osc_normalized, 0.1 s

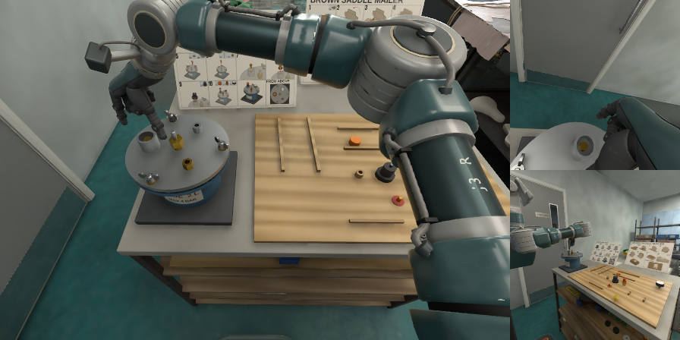R 503 233 212, -17 2 -99, 45 89 -6, 64, tips 17 -7 125, 15 101 125, 6 43 74, -10 40 66, -22 39 60. Base. Head 0 52. Camera 130 -1 539, 62 0 -79, 0 -100 0

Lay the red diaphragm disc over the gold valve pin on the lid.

[0.000, 0.000, 0.000, 0.000, 0.000, 0.000, -0.50, -0.007, -0.008, -0.005, 0.000, 0.000, 0.000, 0.000, 0.000, 0.000, 0.000, 0.000, 0.000, 0.000, 0.000, 0.000, 0.000, 0.000, 0.000, 0.000, 0.000]
